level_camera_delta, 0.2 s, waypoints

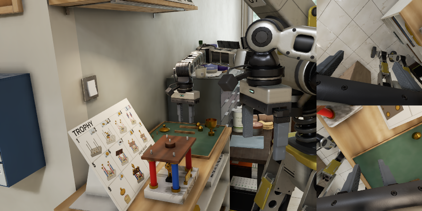R 93 364 1137, 0 100 -1, -80 0 61, 40. L 196 230 542, 0 100 0, -18 0 98, 110. Base. Camera 535, -2 25 97, 100 6 0

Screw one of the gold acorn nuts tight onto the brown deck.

R517509551501470499500 L500500500500500500500 B500500500
